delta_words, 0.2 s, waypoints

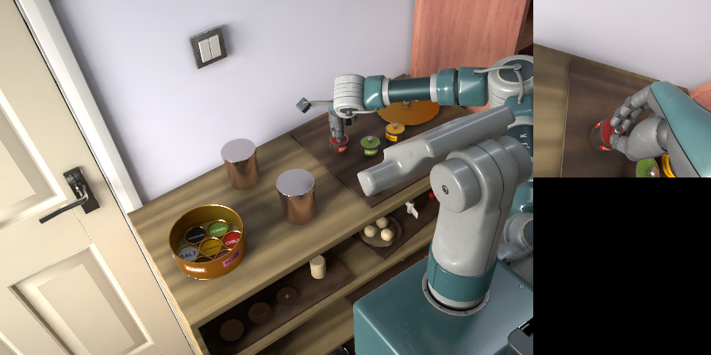R 69 837 1001, -1 100 0, -5 0 100, 8, tips 15 35 125, 24 57 126, 6 59 125, -10 40 66, -21 39 60. Base. Camera 900, -10 69 72, 99 14 0

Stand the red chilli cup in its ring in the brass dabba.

R down 1 close 8t501508498i500500499m500498499r500500497l501500497 B500499500
